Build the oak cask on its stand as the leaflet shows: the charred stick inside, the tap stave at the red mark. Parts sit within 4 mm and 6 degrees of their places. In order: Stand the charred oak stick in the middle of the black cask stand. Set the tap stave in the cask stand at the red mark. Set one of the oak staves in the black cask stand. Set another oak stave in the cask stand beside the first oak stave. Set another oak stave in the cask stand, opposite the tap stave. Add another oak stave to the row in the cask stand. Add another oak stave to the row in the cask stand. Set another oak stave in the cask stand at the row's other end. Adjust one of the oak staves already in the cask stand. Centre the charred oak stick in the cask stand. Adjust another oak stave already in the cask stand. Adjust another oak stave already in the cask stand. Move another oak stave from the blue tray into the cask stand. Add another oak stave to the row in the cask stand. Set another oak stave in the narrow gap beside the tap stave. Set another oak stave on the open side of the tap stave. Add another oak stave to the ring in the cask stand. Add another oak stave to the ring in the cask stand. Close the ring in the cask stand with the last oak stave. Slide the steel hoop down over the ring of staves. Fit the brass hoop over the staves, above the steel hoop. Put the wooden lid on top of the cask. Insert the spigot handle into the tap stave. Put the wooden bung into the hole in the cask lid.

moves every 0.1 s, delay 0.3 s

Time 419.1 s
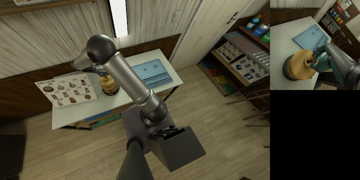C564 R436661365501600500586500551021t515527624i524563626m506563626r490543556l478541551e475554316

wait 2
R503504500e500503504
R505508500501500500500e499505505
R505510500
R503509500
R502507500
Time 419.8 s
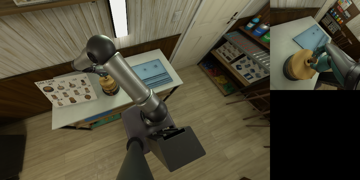C564 R436661365500600500586500551021t515527624i524563626m506563626r490543556l478541551e475555316

R501506500
R501505499
R501504499
R502504499
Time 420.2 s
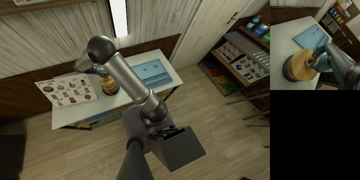C564 R437665366501600501586499551021t515527624i524563626m506563626r490543556l478541551e474556317

R502504499
hold
hold
hold
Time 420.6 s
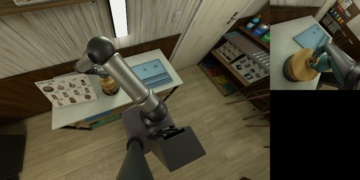C564 R437666366500600501586499551021t515527624i524563626m506563626r490543556l478541551e473557318

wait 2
R501502500
R501505500
R501506500
R501505500t500510497
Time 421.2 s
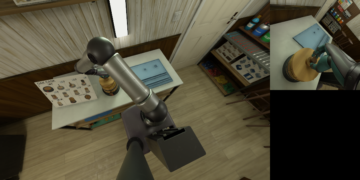C564 R437667366500600501586499551021t515527624i524563626m506563626r490543556l478541551e473557318

R501504499500500500500
R501503499
hold
hold
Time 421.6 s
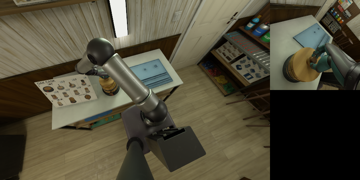C564 R437669366501600501586499551021t515527624i524563626m506563626r490543556l478541551e472558318

hold
Rt500505499i500497499m500498499
Rt500501500i500500501m500500501
Rt500498500i500502500m500502500
Rt500496500i500504500m500505500
Rt500490500i500513499m500514500r500499502l500499501
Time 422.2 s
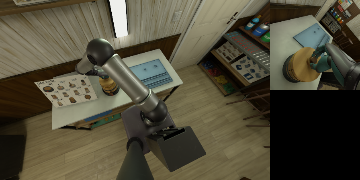C564 R437670366501600501586499551021t515527624i524563626m506563626r490543556l478541551e472559318

Rt500490500i500511500m500515500r500500504l501497503
Rt500496500m501515500r500499505l501498505
Ri500502500m501503500r500497505
Rm500498500r500497504
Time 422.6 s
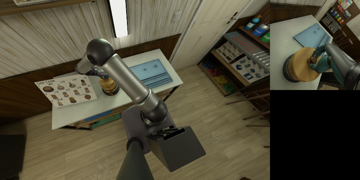C564 R437670366501600501586499551030t515522624i524568626m506567625r490543556l478541551e472559318

Rm500496500r500498503l500501503
R502495500r500500502
R502486500r500500502l500500503
R504474500r500500502
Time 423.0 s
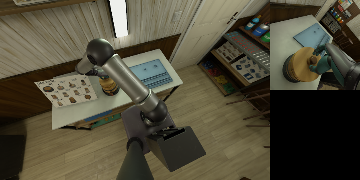C564 R437670366501600501586499551044t515518624i524575626m506578625r490540563l479539556e472559318

R506462500
R516455500
R531454501
R543456502e537464490
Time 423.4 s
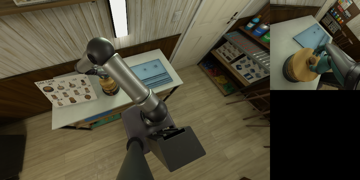C564 R437667366501600501586499551043t515518624i524575626m506576625r490540565l478539559e473557317

R549458502
R547463502
R542468501
R533475501
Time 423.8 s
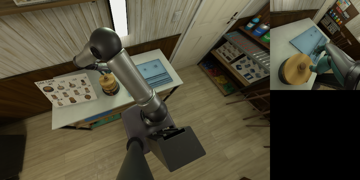C564 R445652366500600501586499551043t515518624i524575626m506576625r490540566l478539559e483546313

R525482501
R516488501
R509494500
hold
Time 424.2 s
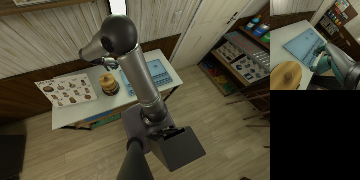C564 R459641367500600501586499551043t515518624i524575626m506576625r490540566l478539559e494536309

hold
hold
hold
hold
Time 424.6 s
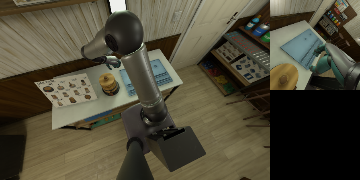C564 R462638368501600501586499551043t515518624i524575626m506576625r490540566l478539559e497535307

hold
hold
hold
hold
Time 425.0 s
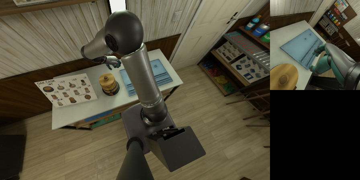C564 R463638367501600501586499551043t515518624i524575626m506576625r490540566l478539559e497535307

hold
hold
hold
hold
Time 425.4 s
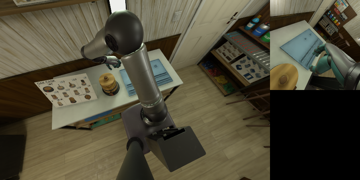C564 R462638367501600501586499551043t515518624i524575626m506576625r490540566l478539559e497535307

done
